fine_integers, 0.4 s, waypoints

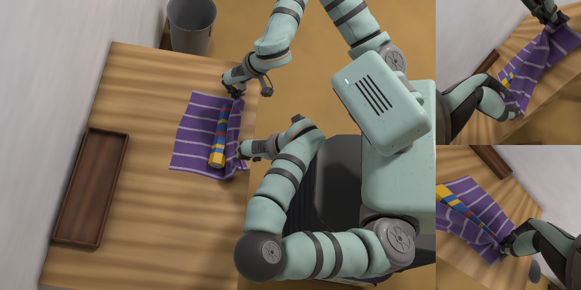R 519 -133 843, -23 2 -97, 97 -7 -23, 0, tips 13 34 105, 19 43 106, 3 38 105. L 464 30 811, 0 0 -100, -100 -6 0, 15, tips 12 -20 104, 13 -59 106, 5 -37 62. Base. Camera 567 430 1762, -2 -40 -91, -98 -15 9
51907,-13286,84261,-21663,-20217,2363,0,1274,3423,10527,1896,4259,10569,322,3835,10490,46374,3030,81092,-22805,21558,7,1516,1244,-2019,10432,1279,-5906,10576,535,-3685,6217,0,0,0

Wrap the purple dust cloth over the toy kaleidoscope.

48164,-13234,85073,-21925,-20464,2016,0,1793,6929,8504,1396,1803,9170,436,2788,9858,46168,3929,81412,-22668,21711,19,1543,1203,-1951,10462,1268,-5865,10569,533,-3687,6230,4,7,2
